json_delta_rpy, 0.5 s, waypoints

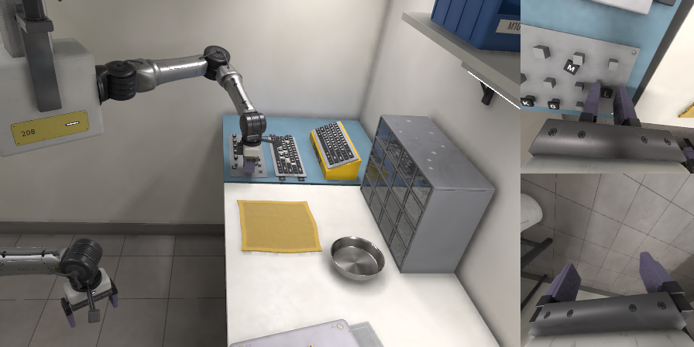R 561 -83 695, 0 0 -100, 0 -100 0, 94. L 330 569 778, 0 0 -100, 84 -54 0, 24. Camera 1301 -225 1591, -63 55 -55, 61 79 9

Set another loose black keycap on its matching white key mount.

{"right": {"position": {"x": -0.2, "y": -0.1, "z": -0.2}}, "left": {"position": {"x": 0.2, "y": 0.2, "z": -1.6}, "rotation": {"roll": -0.1, "pitch": 0.0, "yaw": -0.1}, "grip": 0.00}}
